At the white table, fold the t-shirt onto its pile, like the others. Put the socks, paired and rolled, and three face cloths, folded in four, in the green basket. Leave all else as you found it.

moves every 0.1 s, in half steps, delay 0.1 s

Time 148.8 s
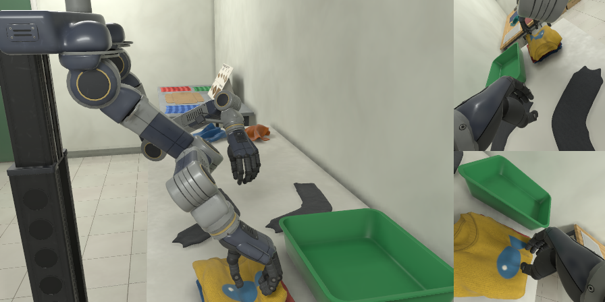C518 R508620409496600502599503510029t515525624i521569626m504569625r487570622l472572609e480580476 L506611520500600499462501593025t515473624i521433625m504433625r488432622l473431609e437599569

R496512502498480496500
R496510502498482496500e498504492
R496506502498486496500
R499502502
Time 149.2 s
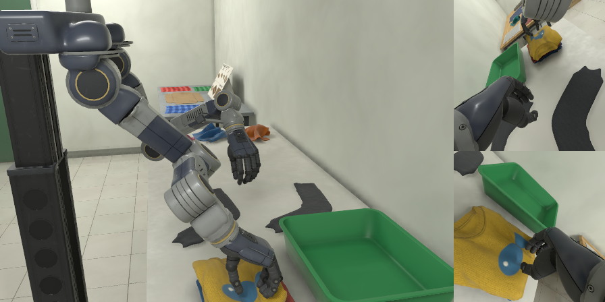C518 R508623409499600500597501524029t515525624i521569626m504569625r487570622l472572609e478583473 L506611520500600499462501593025t515473624i521433625m504433625r488432622l473431609e437599569

R497500501
hold
hold
R499502502t500494500i500506500m500506500r500506500l500506500
R500506500t500485500i500515500m500515500r500513500l500512500
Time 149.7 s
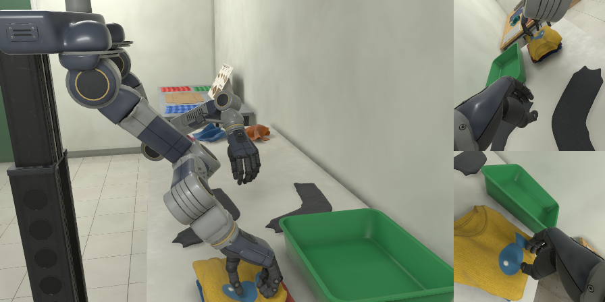C518 R508623409500600500597501526029t515525624i521569626m504569625r487570622l472572609e478583473 L506611520500600499462501593025t515473624i521433625m504433625r488432622l473431609e437599569

R500506500t500478500i500522500m500522500r501517500l500521499
R499506502t500475500i500525500m500525500r500523500l500522495
R499506502t500477498i500522498m500523499r500524500l500519493
R499506502m500515499l500508496
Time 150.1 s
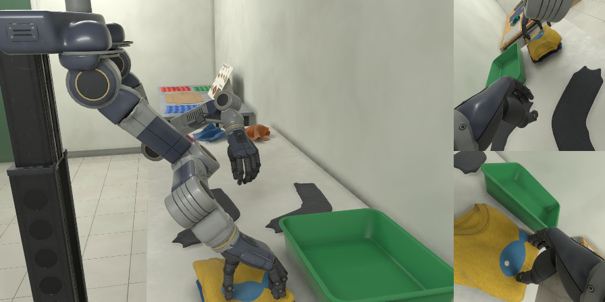C518 R508625409499600500597501525082t515499625i521597626m504595626r487594622l473595607e478583473 L506611520500600499462501593025t515473624i521433625m504433625r488432622l473431609e437599569

R499506502r500509499l499507496
R500506500
R500504500i500501500
R499502502
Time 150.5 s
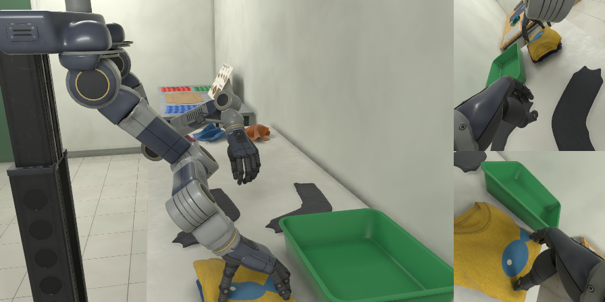C518 R509627409499600500597501526096t515489623i521605624m504606625r487607622l472601604e477584473 L506611520500600499462501593025t515473624i521433625m504433625r488432622l473431609e437599569

R499502502
R500502500
R500502500
R499502502
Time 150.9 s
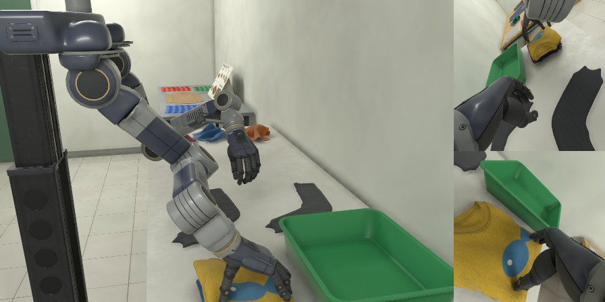C518 R509627409499600500597501526096t515488623i521606624m504606625r487607622l472601604e477584473 L506611520500600499462501593025t515473624i521433625m504433625r488432622l473431609e437599569

R501502503
R502502501
R502502501
R500502500
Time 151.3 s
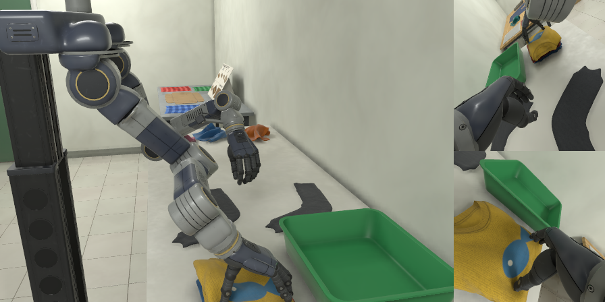C518 R510628409499600500597501525096t515488623i521606624m504606625r487607622l472601604e477584473 L506611520500600499462501593025t515473624i521433625m504433625r488432622l473431609e437599569

R499502502
R499502502
R501502503
R502502501
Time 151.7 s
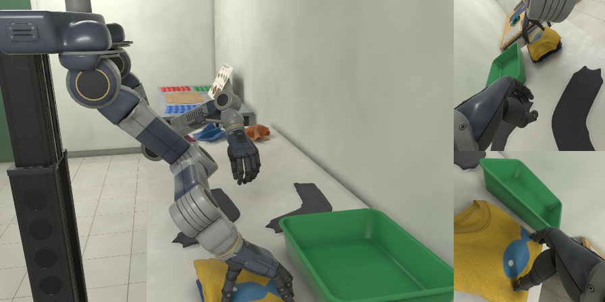C518 R510629410499600500597501525096t515488623i521606624m504606625r487607622l472601604e477584473 L506611520500600499462501593025t515473624i521433625m504433625r488432622l473431609e437599569

R500502500
R500502500
R500502500
R501502503
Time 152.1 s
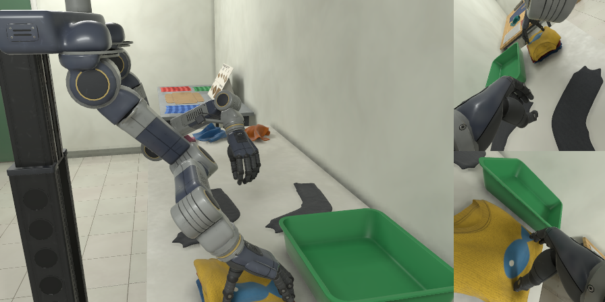C518 R511629410499600500597501525096t515488623i521606624m504606625r487607622l472601604e476584473 L506611520500600499462501593025t515473624i521433625m504433625r488432622l473431609e437599569

R501502503t501500500
R500504500
R500502500
hold
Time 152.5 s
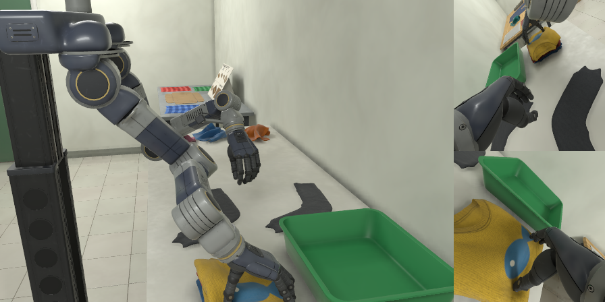C518 R511630410499600500597501525096t516488623i521606624m504606625r487607622l472602604e476584473 L506611520500600499462501593025t515473624i521433625m504433625r488432622l473431609e437599569

Rm501501501
hold
Rt499502500
R497500501t499504501
R497502501
Rm500500499
R499502502t500502500
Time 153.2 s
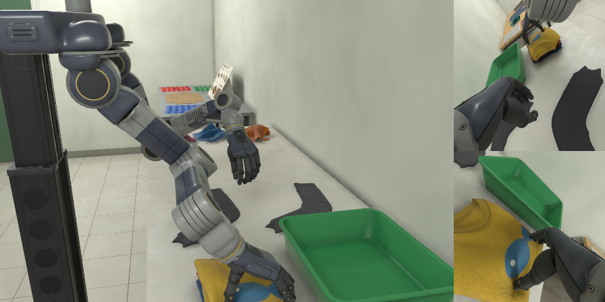C518 R511630410500600500597501525096t515490623i521606624m505607626r487607622l472602604e476585473 L506611520500600499462501593025t515473624i521433625m504433625r488432622l473431609e437599569

R499502502m499500499
Rm499500500
R497502501
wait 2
R500502500t501501500
R500504500
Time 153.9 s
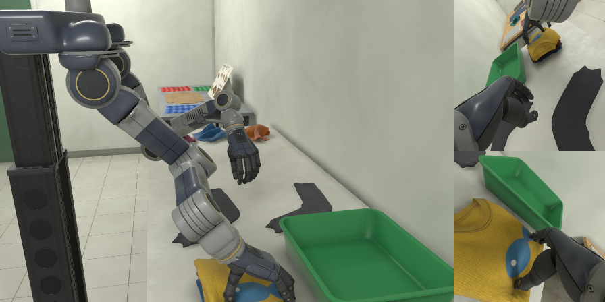C518 R511631410500600500597500526096t515491623i521606624m504607625r487607622l472602603e476585473 L506611520500600499462501593025t515473624i521433625m504433625r488432622l473431609e437599569

Rm500499501
R497502501
Rt500502501
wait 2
Rt500501500i499500500m501499500
R497488501
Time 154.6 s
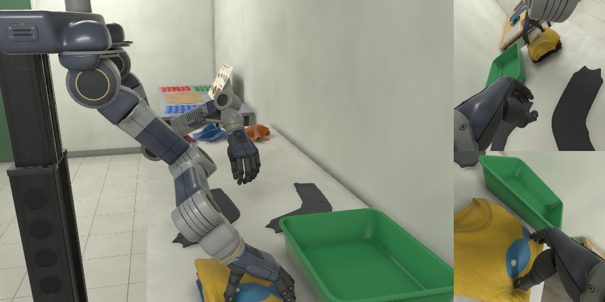C518 R511631410500600500597500526096t515491623i521606624m504607625r487607622l472603603e476585473 L506611520500600499462501593025t515473624i521433625m504433625r488432622l473431609e437599569

R497466501
R497452501
R494448501t500497500i501500500
R493448503t500496500m499500500e519482496
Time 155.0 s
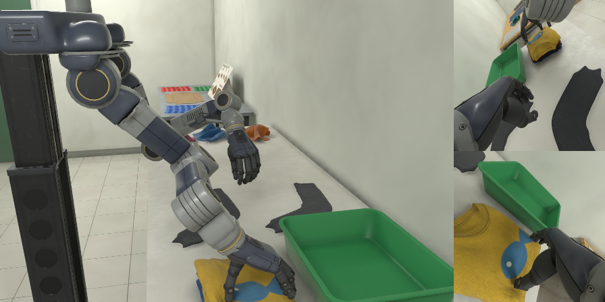C518 R511626410500600500597500526096t515492623i520606624m505606625r487607622l472603603e477584473 L506611520500600499462501593025t515473624i521433625m504433625r488432622l473431609e437599569

R493448503
R491448504500502500500t500499500
R486448508500506500500
R485448509500510500500
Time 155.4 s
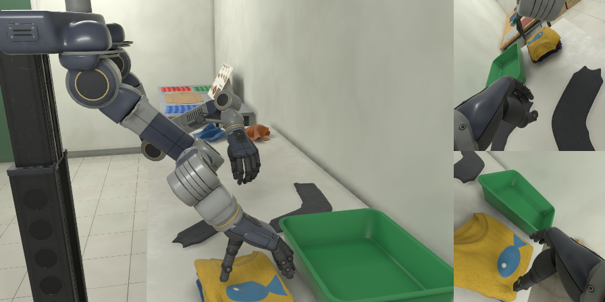C518 R510614410500600500597501525096t515488623i521605624m504606625r487607622l472603603e481581473 L506611520500600499462501593025t515473624i521433625m504433625r488432622l473431609e437599569

R482448510502510501500
R485460509502508501500
hold
R497496501
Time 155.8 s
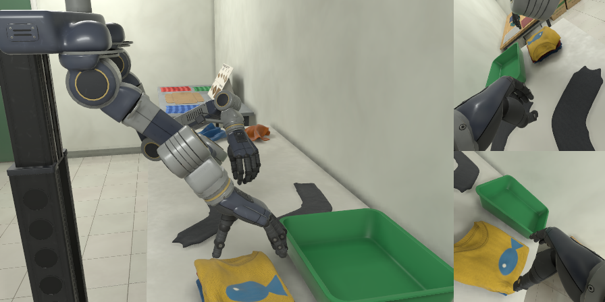C518 R506603412499600500598501518096t515488623i521605624m504606625r487607622l472603603e483578473 L506611520500600499462501593025t515473624i521433625m504433625r488432622l473431609e437599569

hold
hold
hold
R500536481499492497500e499506487
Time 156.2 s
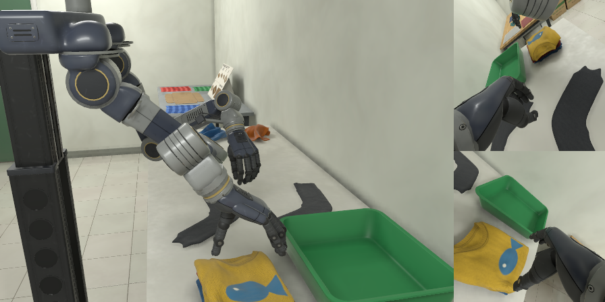C518 R506603412499600500598501518096t515488623i521605624m504606625r487607622l472603603e483578473 L506611520500600499462501593025t515473624i521433625m504433625r488432622l473431609e437599569

R504574464499486497500e492516471
R502588463e485524476
R500584474e481522488
R497564486
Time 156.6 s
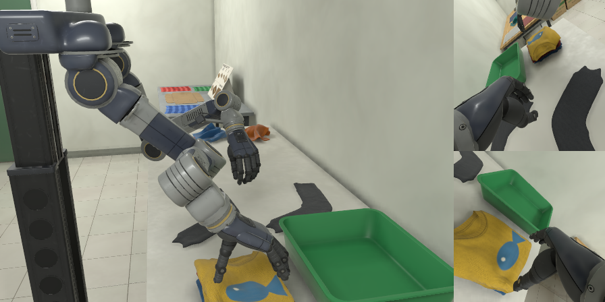C518 R507616406500600500597500524096t515488623i521605624m504606625r487607622l472603603e481581469 L506611520500600499462501593025t515473624i521433625m504433625r488432622l473431609e437599569

R493542496
R492528497
R494520498498498499500
R494516498
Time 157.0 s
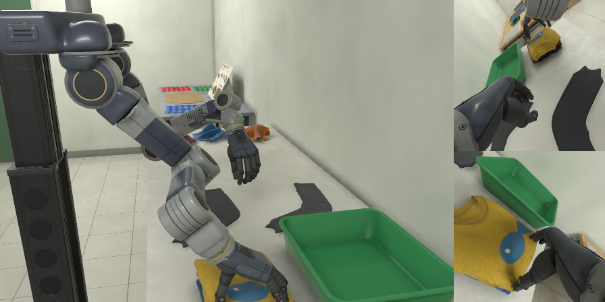C518 R507627404500600500597500524096t515488623i521605624m504606625r487607622l472603603e478584468 L506611520500600499462501593025t515473624i521433625m504433625r488432622l473431609e437599569

R496514500
R497508501
Rm500501500
hold
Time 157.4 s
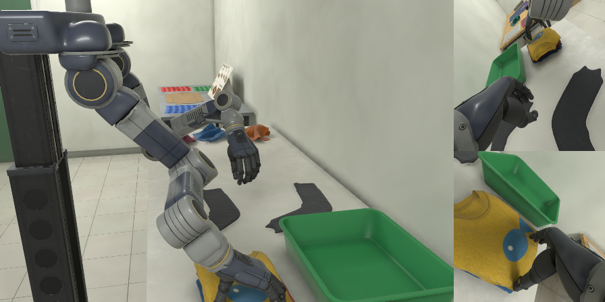C518 R506631404501600500597500525096t515488623i521605624m504606625r487607622l472603603e476586468 L506611520500600499462501593025t515473624i521433625m504433625r488432622l473431609e437599569

hold
R497500501
R497502501m501500500
R497504501
R497506501i500502499
hold
